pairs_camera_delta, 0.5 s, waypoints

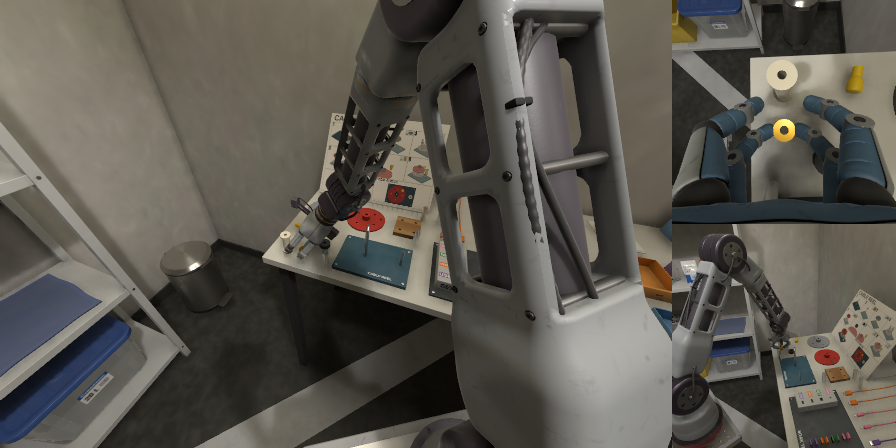R -102 60 688, -51 52 68, 37 -58 72, 43, tips 18 -29 147, 18 30 146, -18 18 148, -18 -19 147. Base. Head -10 39. Camera 514, 0 -78 -63

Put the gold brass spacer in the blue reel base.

position x=+67 y=-46 z=-42 rotation rx=+0.0 ry=+4.3 rz=+3.5 grip=+1 thumb thumb_x=+0 thumb_y=+0 thumb_z=+0 index index_x=+0 index_y=+0 index_z=+0 middle middle_x=+0 middle_y=-20 middle_z=-8 ring ring_x=+0 ring_y=+20 ring_z=-8 | base forward=+0 left=+0 turn_left=+0.0
